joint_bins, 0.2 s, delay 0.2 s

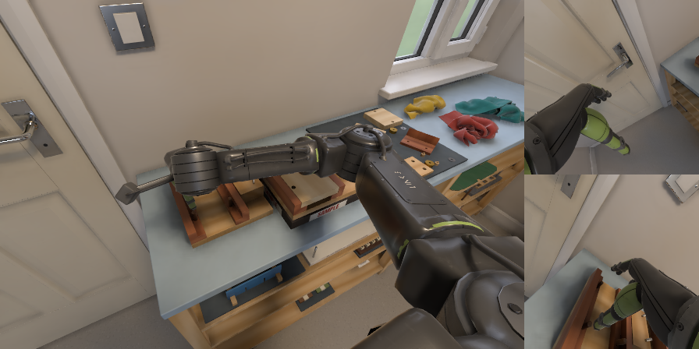R joints 78 29 -81 114 29 -88 79, 529 -47 114, 27 0 -96, 96 4 27, 96, tips 15 -12 123, 24 106 124, 6 106 125, -10 40 66, -21 39 59. L joints 110 65 -73 102 83 -92 35, 479 331 317, 0 -1 -100, -100 0 0, 96, tips 15 12 123, 21 -106 124, 4 -106 125, -13 -107 122, -28 -104 102. Torso joints 342. Base. Camera 96 -36 516, 65 -33 -69, -45 -89 0

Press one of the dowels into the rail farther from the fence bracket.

127 128 128 128 127 129 128 255 128 128 128 128 128 128 128 128 128 128 128 128 128 128 128 128 128 128 128 128 128 128 255 128 128 128 128 128 128 128 128 128 128 128 128 128 128 128 128 128 128 128
